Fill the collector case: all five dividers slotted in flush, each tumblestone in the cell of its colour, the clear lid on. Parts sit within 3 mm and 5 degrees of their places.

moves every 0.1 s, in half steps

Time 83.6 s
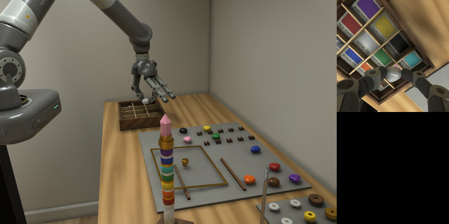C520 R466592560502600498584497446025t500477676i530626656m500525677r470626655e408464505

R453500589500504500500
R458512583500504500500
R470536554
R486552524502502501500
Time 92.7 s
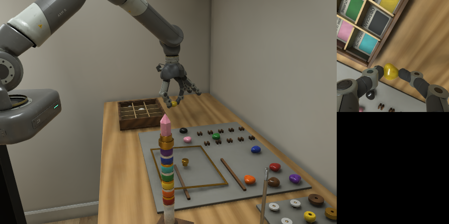C520 R497595554502600502576497565026t500471678i530626656m500520676r470626655e435474495

R423490576500476500500e466492528
R425488574500476500500
R425494574500476500500
R423502576500476500500
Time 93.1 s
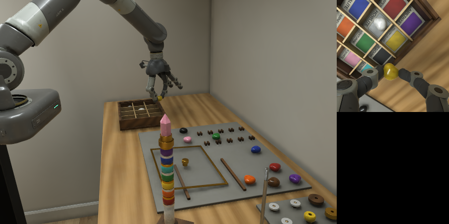C520 R480593571502600502562497578026t500471678i530626656m500520676r470626655e427473502

R438522562500482500500
R462546537502490501500
R484556516502494501500
R497544505
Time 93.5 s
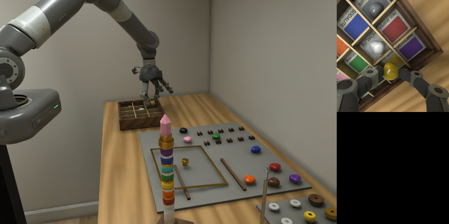C520 R473601578502600502556497583026t500471678i530626656m500520676r470626655e426478508

R498526499
R499510497
hold
hold
Rt500504499m500494498
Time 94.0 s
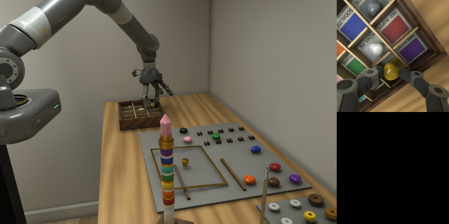C520 R473605579502600503556497583026t500472678i530626656m500521676r470626655e426480509

Rt500499500m500499500
Rt500498500m500501500
Rt500497500m500502500
hold
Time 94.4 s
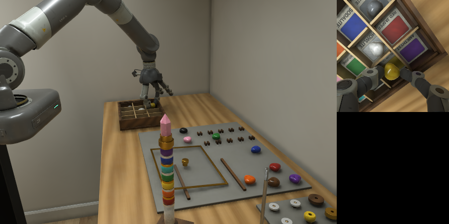C520 R473605578502600503556497583029t500471678i530626656m500524677r470626655e426480509

Rt500496500
hold
Rt500495501m500498500
Rt500494501
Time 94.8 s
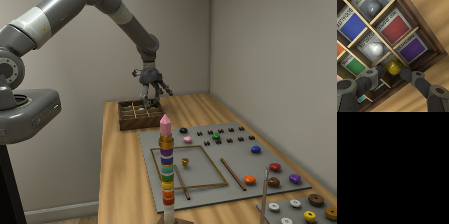C520 R473605578502600503556497583029t500471677i530626656m500523677r470626655e426480509

hold
Rt500493501
hold
Rt500492502
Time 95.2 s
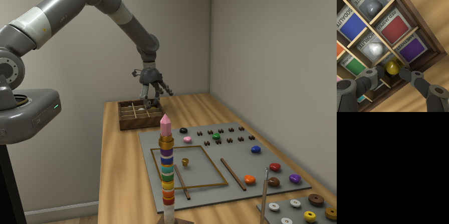C520 R473605579502600503556497583028t500471677i530626656m500522677r470626655e426480509

Rt500492502
Rt500491502
hold
Rt500491502
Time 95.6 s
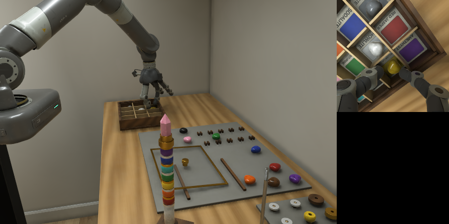C520 R473605579502600503556497583029t500470677i530626656m500522677r470626655e426480509

hold
Rt500490502
hold
hold
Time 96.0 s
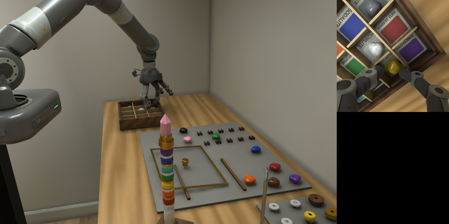C520 R473605579502600503556497583030t500469677i530626656m500522677r470626655e426480509

Rt500490502
hold
Rt500489502
hold
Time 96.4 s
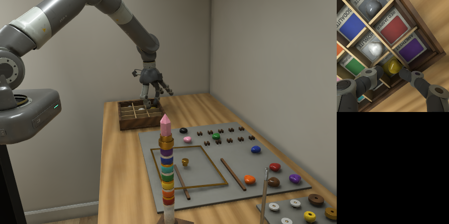C520 R473605579502600503556496583030t500469678i530626656m500522677r470626655e426480509

R497490493
R498466492
R511452474500496500500t500490501
R530452446500490500500t500499499m500501500
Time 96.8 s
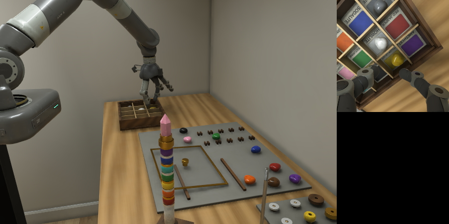C520 R474599576502600503555497584038t500461679i530626656m500522677r470626655e426476506

R545468424499486502500t500507498i500499501m500503501r500499501
R550486413499484502500t500510497
R550498410500484500500t500509498m500503501
R549500408500484500500r500499501
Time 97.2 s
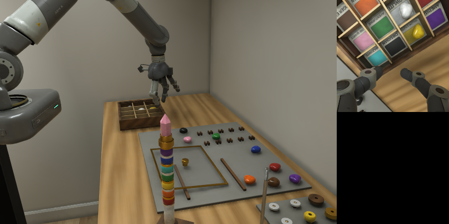C520 R486595555501600503543497590033t500469677i530625656m500525678r470625656e430469494

R549500408500484500500
R551500409500484500500
R551502409497484501500
R552502407497484501500
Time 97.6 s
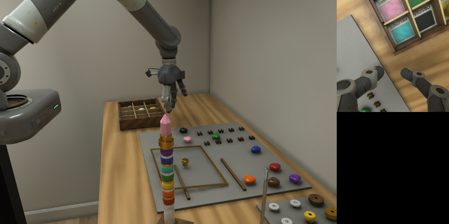C520 R497595534501600503531497595032t500471676i530625657m500526678r470625657e436466482

R550504410500484500500
R547508414500484500500
R537516433500488500500
R522526461500494500500
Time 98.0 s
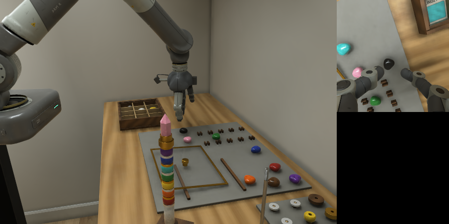C520 R505597519501600503521497598032t500471676i530625657m500526678r470625657e441467472

R510524485
R503512495
R501502498498500499500
hold
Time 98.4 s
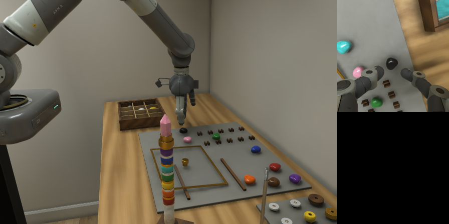C520 R507600516501600503520497598032t500471676i530625657m500526678r470625657e443469472

hold
hold
hold
R500516500t500495499m500506500
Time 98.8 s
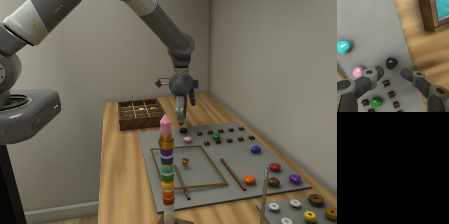C520 R507600517501600503520497598032t500471676i530625657m500526678r470625657e443468472

R500534500
R500542500t500496500
R500542500t500498500
R500534500
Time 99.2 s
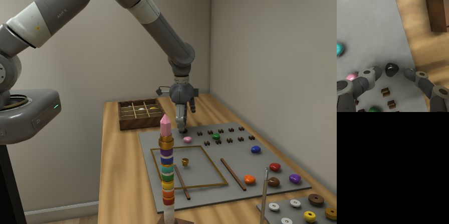C520 R507609517501600502520497598042t500466676i530625657m500531678r470625657e446473473

R498526499
R500512500
hold
R500500500
hold
Rt500509500i500501499m500493501r500501499
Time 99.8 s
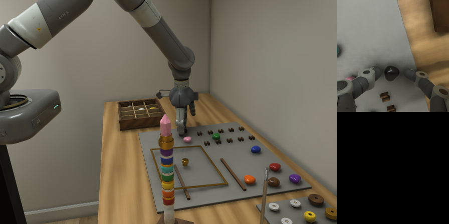C520 R507612517501600503520497598042t500466676i530625657m500531678r470625657e448475474

Rt500507500m500486496
Rt500512500m500486496
Rm500487496r500501499
Rt500509499m500487495
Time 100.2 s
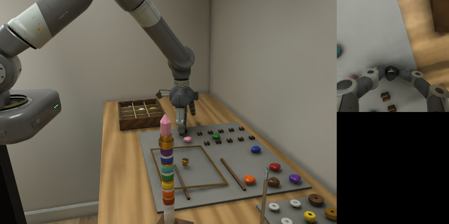C520 R507612517501600502520497598026t500473677i530626656m500522676r470626656e447475474

Rt500511498
Rt500513497
Rt500514495
Rt500515494
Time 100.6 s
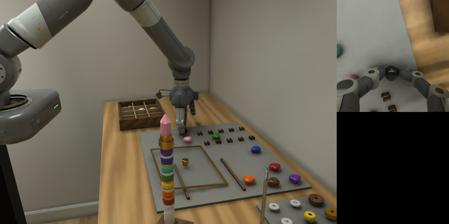C520 R507612517501600502520498598025t500475677i530626656m500522676r470626655e447475474

Rt500516492
hold
hold
hold
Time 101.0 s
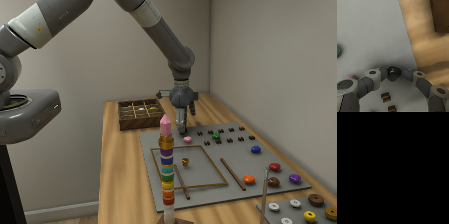C520 R507612517501600503520497598024t500478674i530626656m500526677r470626655e448475474

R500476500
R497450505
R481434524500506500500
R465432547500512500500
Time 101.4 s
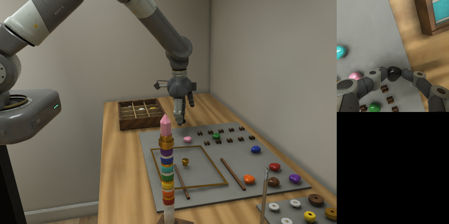C520 R505603519501600503522497598024t500479674i530626656m500526677r470626655e443470474

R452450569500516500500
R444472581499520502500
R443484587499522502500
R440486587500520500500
